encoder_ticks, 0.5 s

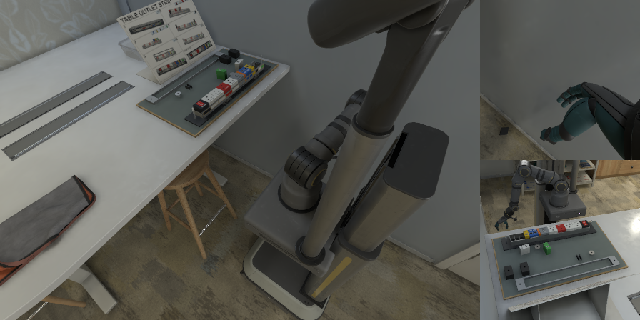R joints 104 61 -1 109 -21 -27 7, -13 -425 639, 0 1 -100, 0 -100 -1, 56, tips 13 5 105, 18 74 105, 3 74 105. Torso joints 510. Base. Camera -72 451 1607, 42 -48 -77, -80 -60 -6
3234,2741,2040,3291,1815,1735,2126,56,13,5,105,18,74,105,3,74,105,510,0,0,2048

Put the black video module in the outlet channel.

3232,2747,2038,3284,1813,1735,2129,56,13,6,104,18,73,105,3,73,105,460,0,0,2048
